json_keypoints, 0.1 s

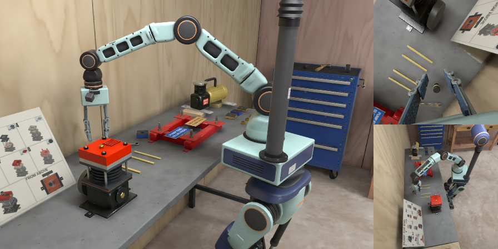R 520 384 147, 0 0 -100, 47 88 0, 48. Base. Camera -493 1010 605, 63 -70 -34, -74 -67 2
{"arm": {"points": [519.4, 383.6, 266.5, 503.7, 353.5, 146.5, 535.5, 413.6, 146.5]}, "base": [0.0, 0.0, 0.000]}

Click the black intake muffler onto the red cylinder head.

{"arm": {"points": [553.0, 354.8, 239.0, 537.9, 323.2, 118.8, 571.3, 386.2, 119.2]}, "base": [-0.2, 0.1, 0.000]}
